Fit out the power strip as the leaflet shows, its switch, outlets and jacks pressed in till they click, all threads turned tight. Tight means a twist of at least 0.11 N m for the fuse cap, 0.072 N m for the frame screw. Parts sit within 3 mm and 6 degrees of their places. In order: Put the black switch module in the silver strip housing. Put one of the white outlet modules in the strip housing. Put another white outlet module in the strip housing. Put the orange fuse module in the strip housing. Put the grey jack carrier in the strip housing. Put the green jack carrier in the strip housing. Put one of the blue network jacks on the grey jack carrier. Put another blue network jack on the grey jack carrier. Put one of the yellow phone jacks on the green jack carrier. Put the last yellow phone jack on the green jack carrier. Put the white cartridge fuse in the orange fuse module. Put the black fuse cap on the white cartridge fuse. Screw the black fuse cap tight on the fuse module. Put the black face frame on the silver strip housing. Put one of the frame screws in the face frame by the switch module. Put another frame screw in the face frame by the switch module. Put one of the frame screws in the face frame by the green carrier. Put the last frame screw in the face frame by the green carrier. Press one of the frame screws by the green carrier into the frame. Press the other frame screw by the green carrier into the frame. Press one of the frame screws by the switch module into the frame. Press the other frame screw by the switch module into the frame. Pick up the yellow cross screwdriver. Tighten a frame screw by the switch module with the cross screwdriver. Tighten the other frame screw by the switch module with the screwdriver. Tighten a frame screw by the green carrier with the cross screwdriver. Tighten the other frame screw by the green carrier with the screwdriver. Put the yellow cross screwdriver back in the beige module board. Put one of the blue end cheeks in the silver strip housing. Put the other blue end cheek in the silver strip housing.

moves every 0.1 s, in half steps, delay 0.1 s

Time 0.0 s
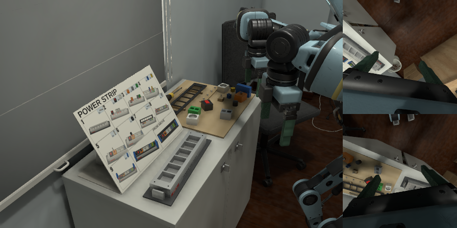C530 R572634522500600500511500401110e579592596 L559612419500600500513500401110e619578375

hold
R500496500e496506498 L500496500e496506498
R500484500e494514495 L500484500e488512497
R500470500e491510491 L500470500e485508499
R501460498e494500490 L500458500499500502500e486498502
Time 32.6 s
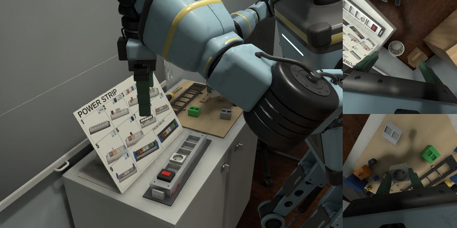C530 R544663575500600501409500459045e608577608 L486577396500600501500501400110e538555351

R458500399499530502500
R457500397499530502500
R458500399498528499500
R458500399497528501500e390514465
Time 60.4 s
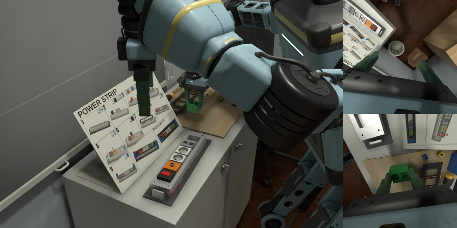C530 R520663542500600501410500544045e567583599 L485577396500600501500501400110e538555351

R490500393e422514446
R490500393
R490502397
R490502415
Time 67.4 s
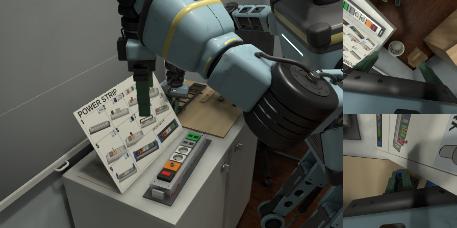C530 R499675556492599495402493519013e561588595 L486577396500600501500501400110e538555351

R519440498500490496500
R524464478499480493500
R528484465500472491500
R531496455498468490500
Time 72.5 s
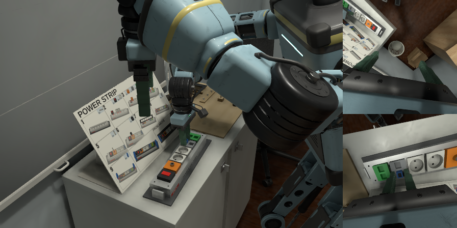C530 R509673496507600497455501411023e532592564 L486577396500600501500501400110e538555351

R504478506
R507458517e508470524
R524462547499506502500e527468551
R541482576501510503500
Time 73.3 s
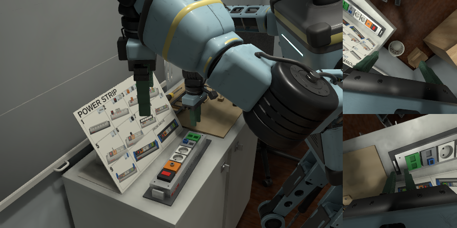C530 R522666519504600497446500416023e545585584 L486577396500600501500501400110e538555351

R550502593502512501500
R550502593502512501500
R552502594502512501500
R552504594504512502500
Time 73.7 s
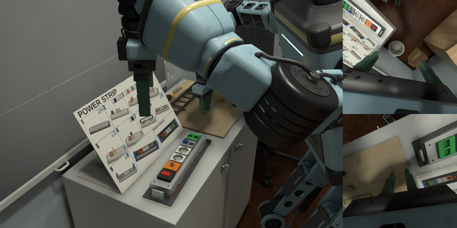C530 R533666540503600498439500421026e566583599 L486577396500600501500501400110e538555351

R552504594504512502500
R549502591502512501500
R550500593502514501500
R550500593502514501503
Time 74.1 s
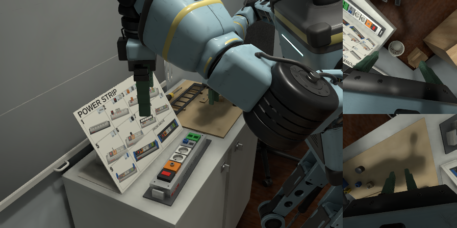C530 R544667560501600499431500427026e591580607 L486577396500600501500501400110e538555351

R552502594502512501500e604484502
R551502592502512501500e599488493
R550502593502512501500e593488487
R551502592501512498500e579486485
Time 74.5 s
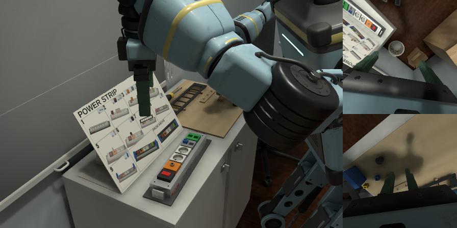C530 R555667580500600499424500435029e615576608 L486577396500600501500501400110e538555351

R550504589501512498500e566488483
R545506582500512500500e550492484
R531516555500508500500
R516524530
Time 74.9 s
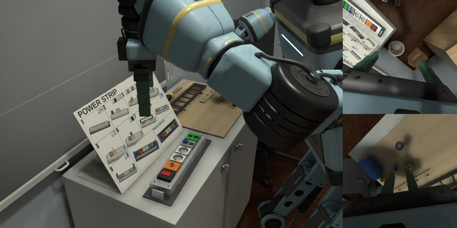C530 R565668599500600499419500442029e630574604 L486577396500600501500501400110e538555351

R505522512
R503516504
R502508501
R500504500
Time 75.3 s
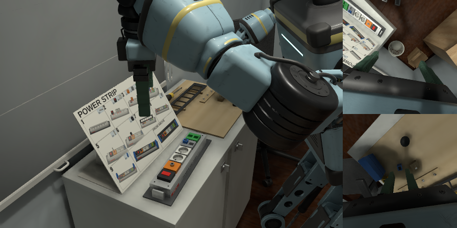C530 R567673601500600499419500442029e629574604 L485577396500600501500501400110e538555351

hold
hold
hold
R500522500502502501500
R501542498502504501500
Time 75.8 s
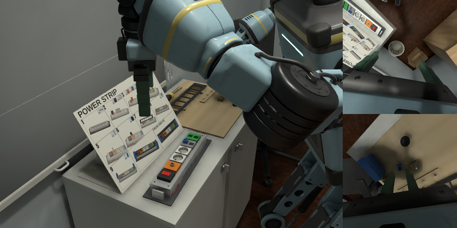C530 R567673601500600500419500442029e629574604 L486577396500600501500501400110e538555351

R501544498
R500536500
R500520500
R500506500
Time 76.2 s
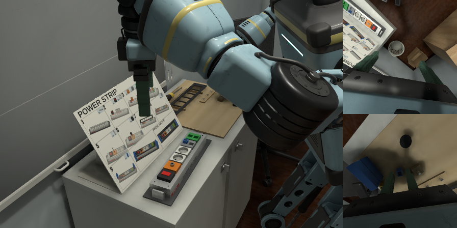C530 R567682601500600500418500443029e623575606 L485577396500600501500501400110e538555351

Re505508498
R501500498500500500470
hold
hold
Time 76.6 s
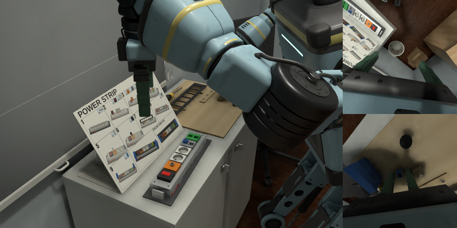C530 R567683601500600500418500443029e623576606 L486577396500600501500501400110e538555351

hold
R499496502
R499474502
R501448498
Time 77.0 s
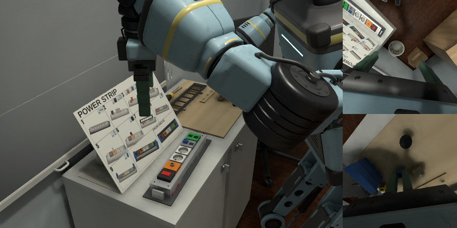C530 R567682601500600500418500443013e623576606 L486577396500600501500501400110e538555351

R498424490
R489412477500498500500
R473440447500494500500e503500499
R457476419500488500500e461514512
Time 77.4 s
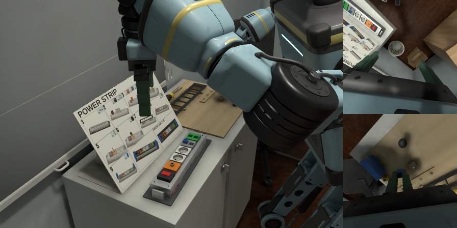C530 R566667599500600501418500443013e631572604 L486577396500600501500501400110e538555351

R449496404500486500500e430516520
R449500399498486499500e417518520
R451500400498486499500
R452500403500488500500
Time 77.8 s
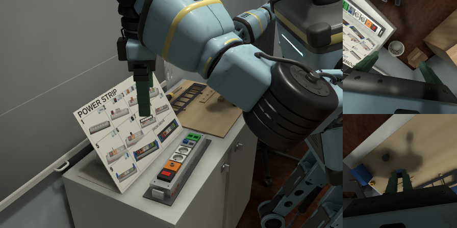C530 R556664579500600501424500435013e619576607 L485577396500600500500500400110e538555351

R451500400499488502500
R451500400499486502500
R451500400498486499500
R452500401498486499500
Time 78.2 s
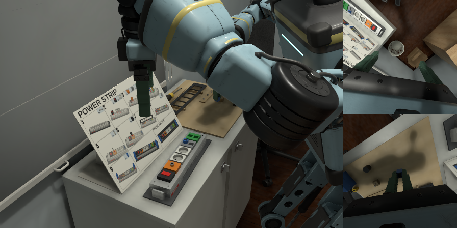C530 R545664558500600501431500428013e594579608 L486577396500600500500500400110e538555351

R452500403499488502500e378512463
R452500401500488500500
R452498403500486500500
R452500401498486499500
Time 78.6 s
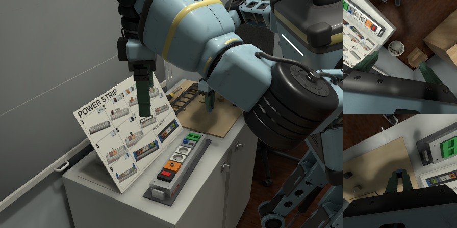C530 R535664536500600501438501421013e567582599 L486577396500600500500500400110e538555351

R452500401497488501500
R452500403499486502500e411508423
R452500401500486500500e417504415
R452500403500488500500e428506416
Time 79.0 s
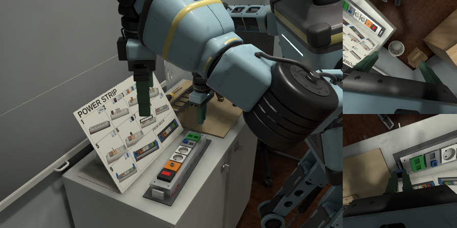C530 R524664515500600501447501415013e545585584 L486577396500600500500500400110e538555351

R460500418499490502500
R472504439497490501500
R481508462
R491514482500498500500
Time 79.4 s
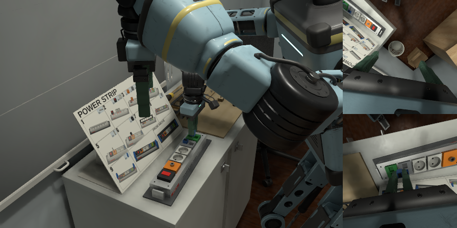C530 R515664497500600501454501411013e533587567 L485577396500600501500501400110e538555351

R497514492
R499510497
R500506500
hold
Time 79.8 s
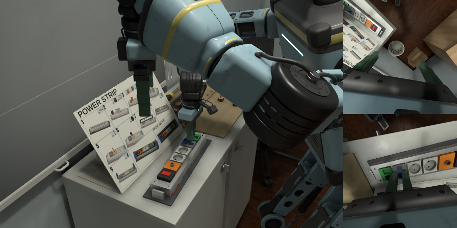C530 R514667494500600501455501411013e531589564 L486577396500600501500501400110e538555351

hold
hold
hold
R502510501
R502518501499498502500
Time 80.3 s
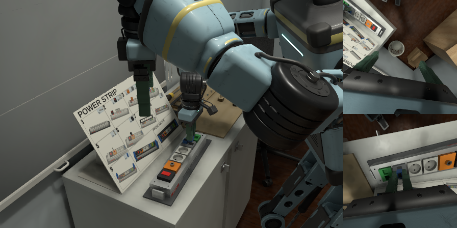C530 R514667494500600501455501411013e531589564 L486577396500600501500501400110e538555351

R503520499
R502518501
R500512500
hold
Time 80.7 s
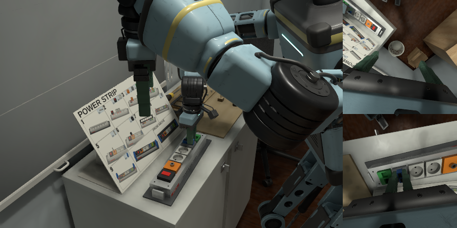C530 R514672494500600500456500410013e532591564 L486577396500600501500501400110e538555351

R500500500
hold
R500502500
R500508500
R500514500
R500518500
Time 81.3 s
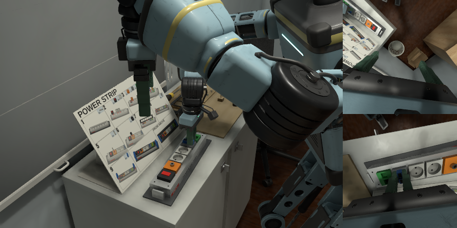C530 R514672494499600500456500410013e532592564 L486577396500600501500501400110e538555351

R500522500
hold
R500520500
hold
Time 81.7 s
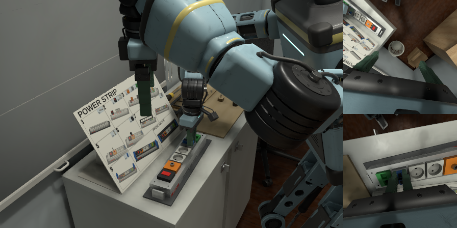C530 R514673494499600500456500410013e532592563 L486577396500600501500501400110e538555351

hold
R500512500
R500504500498500499510
R500502500
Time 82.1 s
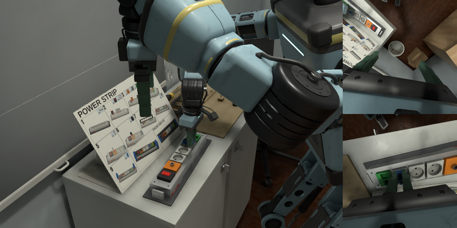C530 R514673494499600500456500410013e532592563 L486577396500600501500501400110e538555351

hold
R502500501500500500500
R501496503
R503476508
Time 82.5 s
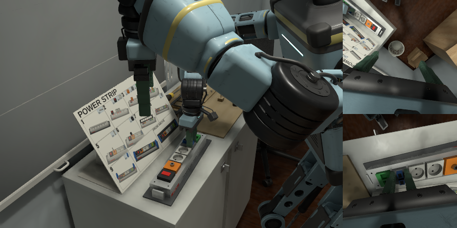C530 R515673494500600500456500410023e532593564 L486577396500600501500501400110e538555351

R508456520500502500500
R525464550500508500500
R538484581500512500500e548478575
R546496598500514500500
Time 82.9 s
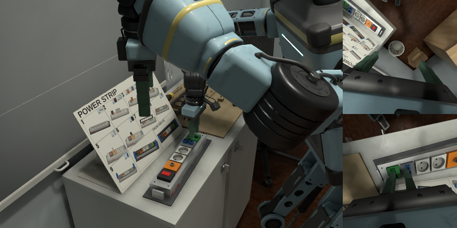C530 R518666502500600500452500412023e535589570 L485577396500600501500501400110e538555351

R549500601500514500503
R549502600501512498500
R548502599501512498500
R548502599501514498500
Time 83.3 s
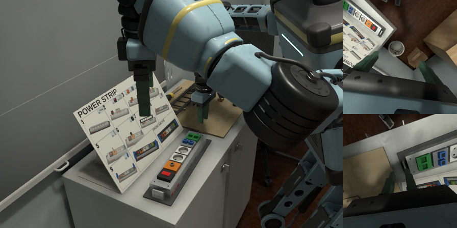C530 R529666524500600500444499417026e552586589 L486577396500600501500501400110e538555351

R549504600501514498500
R548504599500514500500
R548502599502514501500
R548502599503512499500
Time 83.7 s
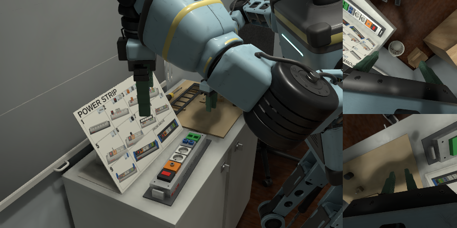C530 R539667546500600499435499424026e576583603 L486577396500600501500501400110e538555350

R548502599501512498503
R548502599500514500500
R549502600500514500500e612480503
R548502599501512498500e605488495
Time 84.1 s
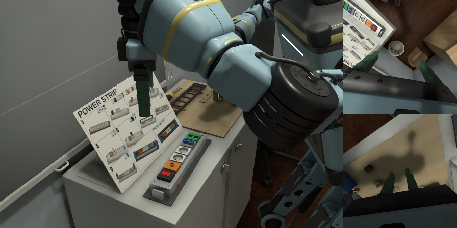C530 R550667567500600500428499431029e602578608 L486577396500600501500501400110e538555350

R549502601501514498500e595486488
R548502597502514501500e581484484
R550502598503514499500e570484483
R548500599500514500500e562488481
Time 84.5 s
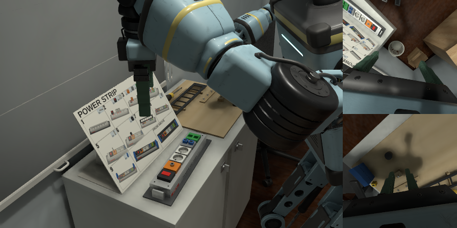C530 R561667589500600500421500439029e623575606 L486577396500600501500501400110e538555351

R548502599500512500503e551490482
R547504596501512498500e538492485
R543504590501512498500e525494490
R533516565500510500500e511498496
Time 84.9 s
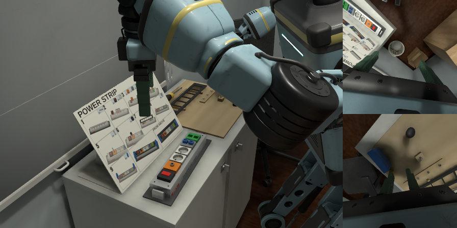C530 R571668610500600500415500447032e634572602 L486577396500600501500501400110e538555351

R517524537e497504501
R507524517503502499500e492506503
R500516504
R498508499
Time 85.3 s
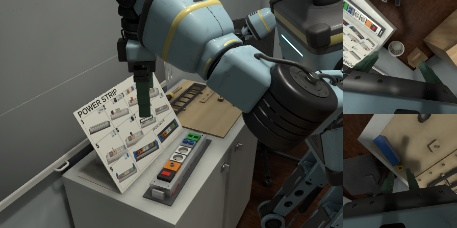C530 R574672618500600500413500450032e635573602 L485577396500600501500501400110e538556351

R500506500500500500500
hold
R500500500
hold
hold
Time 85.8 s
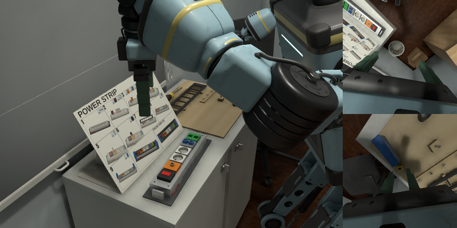C530 R574673618500600500413500450032e634573603 L486577396500600501500501400110e538555351

R501520498
R501540498500502500500
R500542500
R500534500
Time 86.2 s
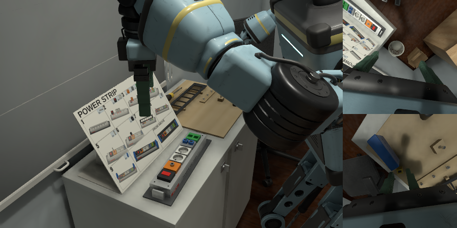C530 R574679617500600500413500451032e631574604 L486577396500600501500501400110e538555351

R503520499
hold
hold
R500500500500500500468
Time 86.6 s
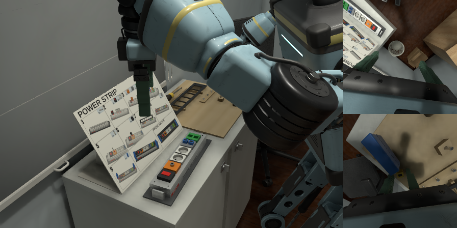C530 R575682617500600500413500451032e628575605 L486577396500600501500501400110e538555351

hold
hold
hold
R500496500
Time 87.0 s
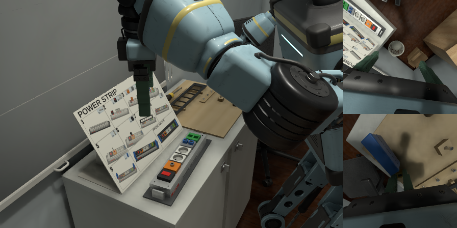C530 R575682617500600500413500451015e628575605 L486577396500600501500501400110e538555351

R497474501e519500494
R498450499e535494488
R497426492e541486484
R492414480500504500500e539482483
